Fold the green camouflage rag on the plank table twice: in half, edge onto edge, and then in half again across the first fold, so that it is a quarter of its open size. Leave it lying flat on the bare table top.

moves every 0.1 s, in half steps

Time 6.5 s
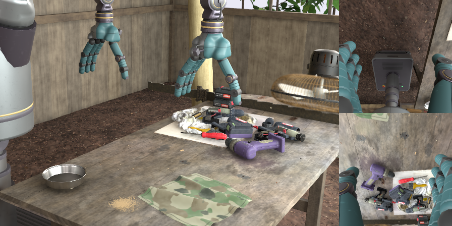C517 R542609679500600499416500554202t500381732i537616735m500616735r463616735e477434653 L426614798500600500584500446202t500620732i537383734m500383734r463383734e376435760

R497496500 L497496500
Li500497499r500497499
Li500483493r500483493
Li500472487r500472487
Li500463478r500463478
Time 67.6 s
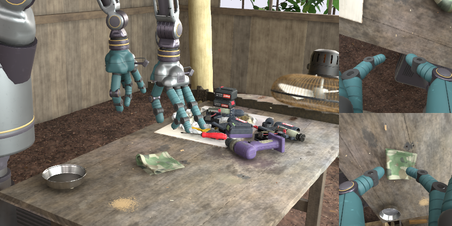C517 R502637673501600501563500423058t500455732i537659711m500541734r463663707e475445641 L455634725506600500474502403056t500543732i537336707m500459734r463336707e392451727

R451550434t500503500i500504496m500499500r500501499
R453556437i500504497e521532544
R456558445i500508492
R463554455i500506494
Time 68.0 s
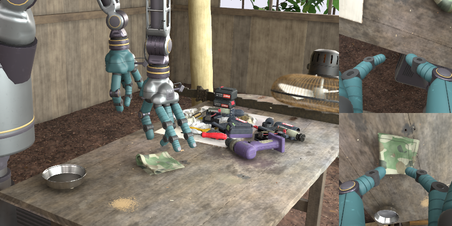C517 R493650661500600501563501423054t500458732i537661710m500540734r463663707e479451649 L456634725506600500474502403056t500543732i537336707m500459734r463336707e392451727

R474542467i500504496
R485526479
R493512490
hold
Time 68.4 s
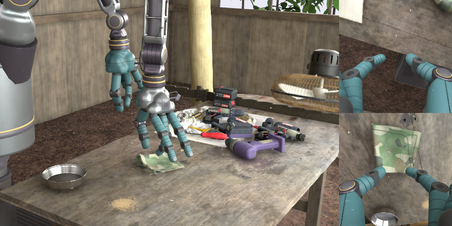C517 R490655657500600501563501422055t500457732i537664707m500540734r463664706e481457663 L456634725506600500474502403056t500543732i537336707m500459734r463336707e392451726

hold
R496496498
hold
hold
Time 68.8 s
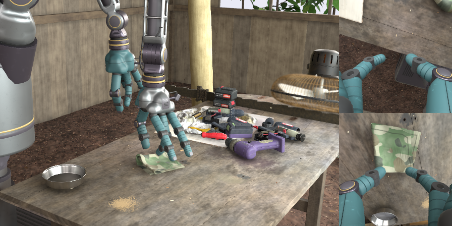C517 R490655657500600500563500422055t500457732i537664707m500540734r463664706e480457665 L455634725506600500475502403056t500543732i537336707m500459734r463336707e392451727

R496504501
R493516500
R491528501
R491534501
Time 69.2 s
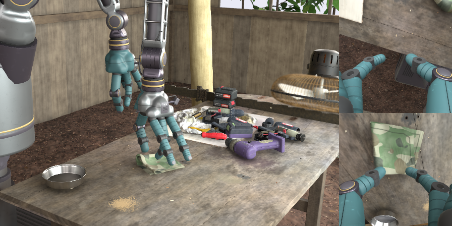C517 R489660657499600500563500422055t500457732i537664707m500540734r463664706e482461670 L456634725506600500474502403056t500543732i537336707m500459734r463336707e392451727

R493532500
R494528499
R496522501
R497514500
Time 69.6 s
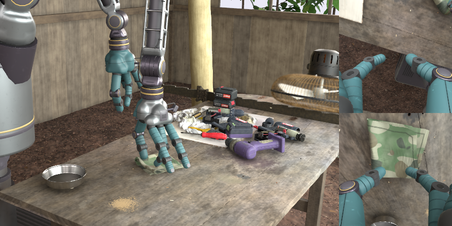C517 R488667657500600500563500422055t500457732i537664707m500540734r463664706e483470677 L456634725506600500474502403056t500543732i537336707m500459734r463336707e392451726

R497506500
R497502500
hold
R497498500
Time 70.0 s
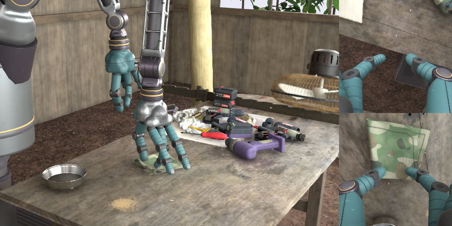C517 R488668657500600500563500423055t500457732i537664707m500540734r463664706e483471679 L455634725506600500475502403056t500543732i537336707m500459734r463336707e392451726

R497500500
hold
R499498498
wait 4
R497498500
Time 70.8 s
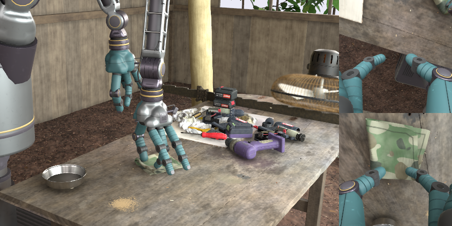C517 R488668657500600500563500422055t500457732i537664707m500540734r463664706e483472680 L456634725506600500474502403056t500543732i537336707m500459734r463336707e392451726

R497500500
R497500500
hold
R497498500
hold
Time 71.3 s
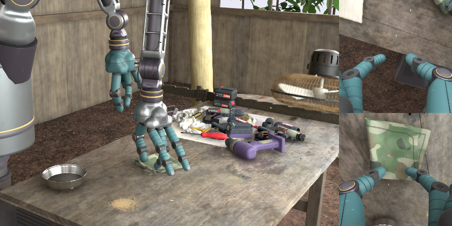C517 R488669657500600500563500422055t500457732i537664707m500540734r463664706e484473681 L456634725506600500474502403056t500543732i537336707m500459734r463336707e392451726

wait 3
R497498500
R497500500
R497500500
Rt500499500
hold
hold
R497500500m500501501
Rt500499501
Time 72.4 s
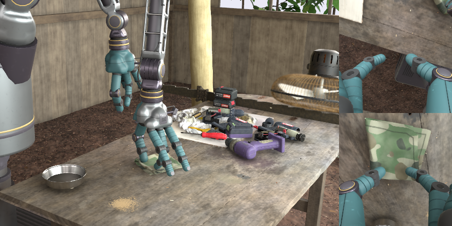C517 R488669657500600500563500422055t500457732i537664707m500540734r463664706e484473681 L456634725506600500474502403056t500543732i537336707m500459734r463336707e392451726

hold
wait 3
R498482501t500498500
R501460504
R506432513t500499500
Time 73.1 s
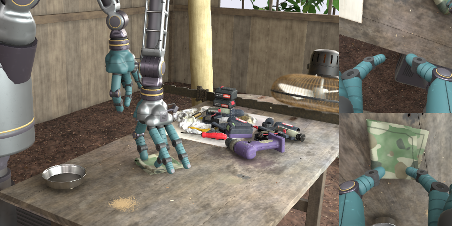C517 R489666657500600500563500422057t500456732i537664707m500541735r463664706e483469679 L456634725506600500474502403056t500543732i537336707m500459734r463336707e392451726

R511416522t500501500
R518424526
R522442524e503452344
R522452524e502472364
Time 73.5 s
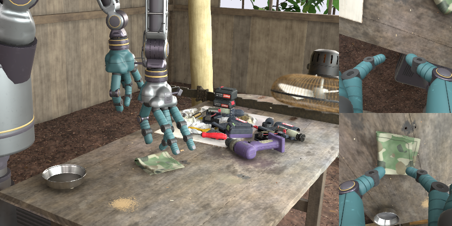C517 R493651662501600499563498422057t500456732i537664707m500541735r463664706e479453660 L455634725506600500474502403056t500543732i537336707m500459734r463336707e392451727

R520450532
R532440546
R543436558
R550440565
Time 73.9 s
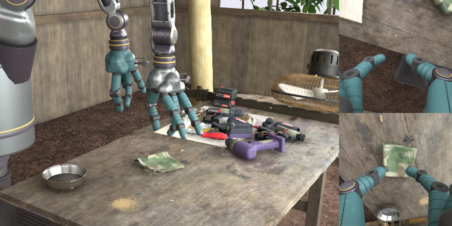C517 R501639671501600498563498422056t500457732i537664707m500541735r463664706e476446644 L455634724506600500474502403056t500543732i537336707m500459734r463336707e392451727

R550448565
R548456561
R541466552
R528476536
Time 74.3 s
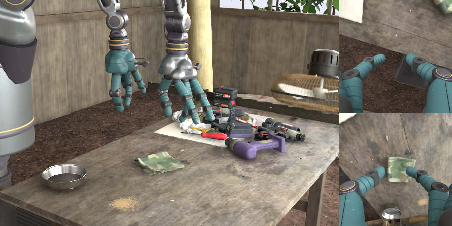C517 R512630684500600499563499422056t500457732i537664707m500541735r463664706e476446641 L456634725506600500474502403056t500543732i537336707m500459734r463336707e392451726

R515486521
R504492509
hold
hold
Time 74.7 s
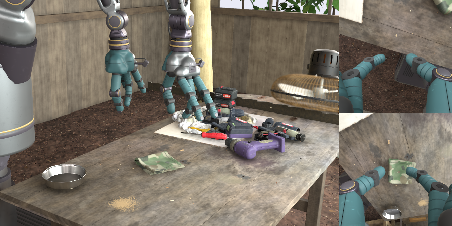C517 R514628687500600499563500422056t500457732i537664707m500541735r463664706e476447641 L456634725506600500474502403056t500543732i537336707m500459734r463336707e392451726

hold
hold
hold
hold
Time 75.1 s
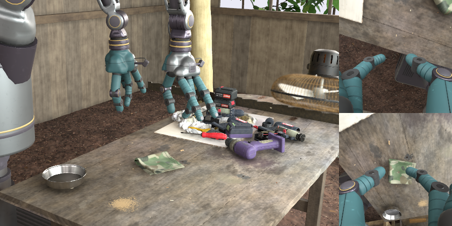C517 R514628687500600500563500422056t500457732i537664707m500541735r463664706e476447640 L455634725506600500475502403056t500543732i537336707m500459734r463336707e392451727

hold
hold
hold
hold
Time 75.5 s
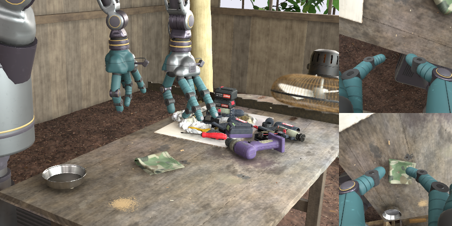C517 R514628687500600500563500422056t500457732i537664707m500541735r463664706e476446640 L455634725506600500475502403056t500543732i537336707m500459734r463336707e392451727

done
